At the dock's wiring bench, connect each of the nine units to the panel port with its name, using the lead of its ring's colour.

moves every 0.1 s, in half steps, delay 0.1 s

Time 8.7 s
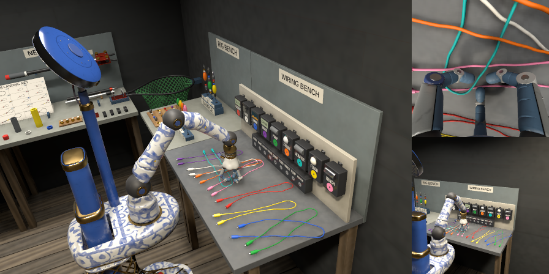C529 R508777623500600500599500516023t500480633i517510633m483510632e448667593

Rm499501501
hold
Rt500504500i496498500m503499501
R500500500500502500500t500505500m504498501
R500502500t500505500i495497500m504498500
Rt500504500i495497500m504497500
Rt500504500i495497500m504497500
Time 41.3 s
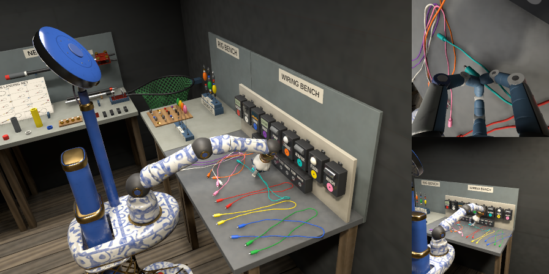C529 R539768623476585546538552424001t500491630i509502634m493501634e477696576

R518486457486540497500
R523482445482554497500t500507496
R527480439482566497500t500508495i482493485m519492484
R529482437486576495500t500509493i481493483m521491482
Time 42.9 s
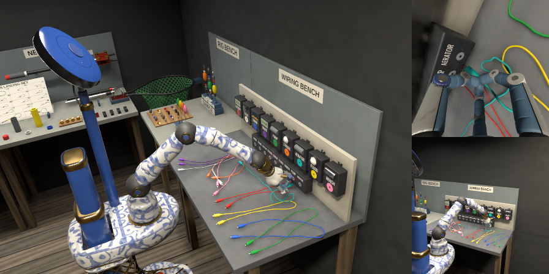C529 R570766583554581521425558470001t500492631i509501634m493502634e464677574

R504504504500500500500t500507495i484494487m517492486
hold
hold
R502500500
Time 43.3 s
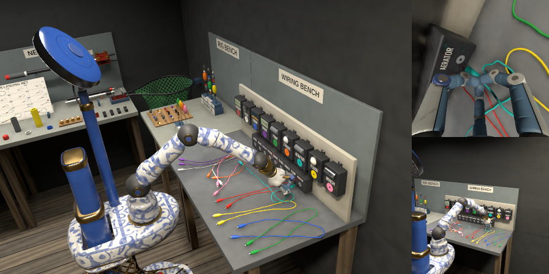C529 R571767583555581521425558470001t500491631i509501634m493502634e465677574

R504500500
R508502502500500502500
R508502504
R508502504498502502500
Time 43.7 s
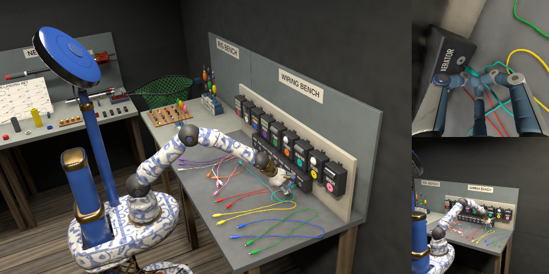C529 R572767584554582521424558470001t500491631i509501634m493502634e466679575

R508502502
R510502502
R510502502500500502500
R508500502
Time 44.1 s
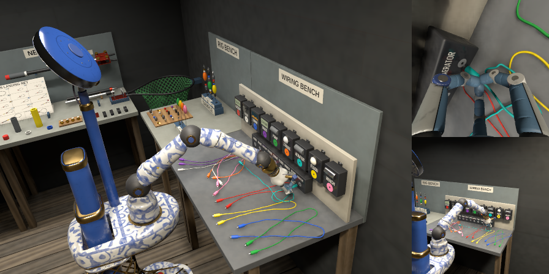C529 R574767584553582520423557470001t500491631i509501634m493502634e467681577

R506500502
R504500502
R504500502
R504498502
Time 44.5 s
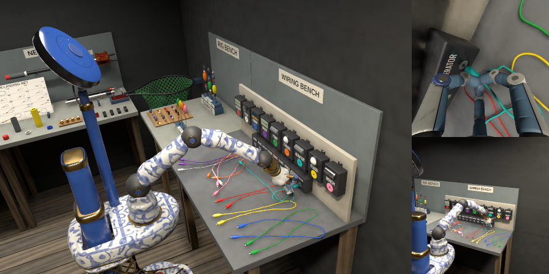C529 R575768585553583520423556470001t500491631i509501634m493502634e468682577

R504498502
R504500502
R506500502
Rt500508495i482494486m519492485
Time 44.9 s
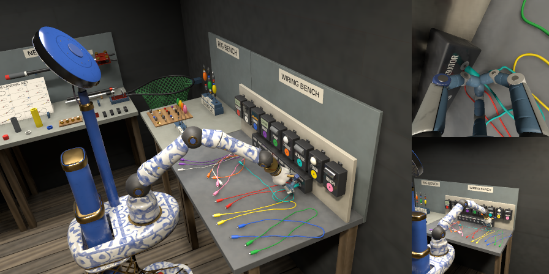C529 R576768585553583520423556470001t500492631i509502634m493502634e468683578

R500500500t500509494i480492484m521490483
Rt500510493i480492482m521490481
hold
Ri479492482m522490481
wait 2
Rt500509494i481493484m520490483
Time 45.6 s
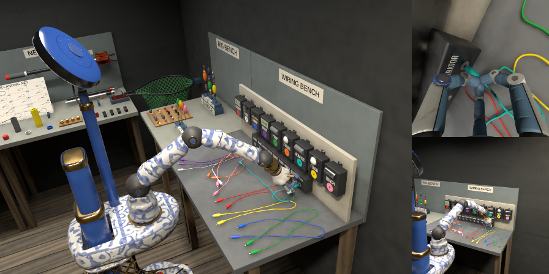C529 R576768585553583520423556470000t500492631i509502635m493502635e468683578

R498500498t500507495i483494487m518492486
R494498498500502502500
hold
R498496498
R502496496
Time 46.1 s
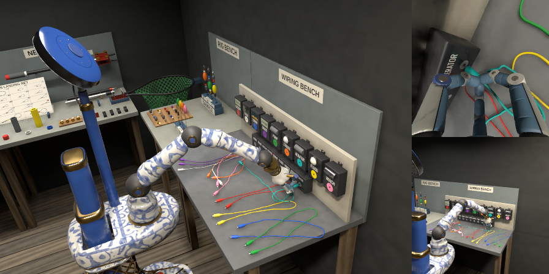C529 R575767585552583519422556471001t500492631i509501635m493502635e468682578

R504498498
R504500502
R504500502
R504498502
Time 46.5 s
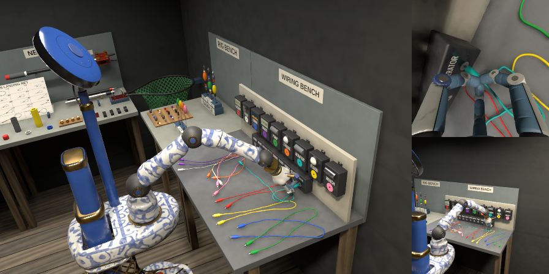C529 R576767585552583519422556471000t500492631i509502635m493502635e468683578

R506500502t500508494i482493485m520491484
R508500502t500510493i480492483m521490482
R500500500t500511492i478491481m522489480
hold
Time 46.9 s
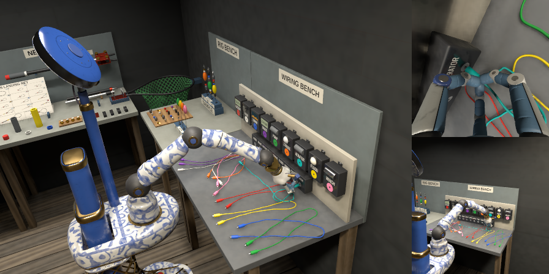C529 R576767585552583519422555471000t500492631i509502635m493502635e469683578

hold
hold
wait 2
R498500500t500508494i482493485m519491484
R496500498500498500500t500507495i483494486m518491485
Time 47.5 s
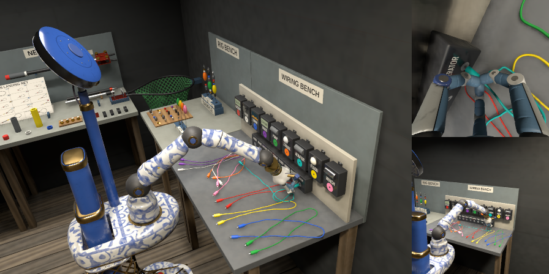C529 R576767585552583519422556471000t500492631i509502635m493502635e468683578

R494500498
R494504502
R496506506
R500504506
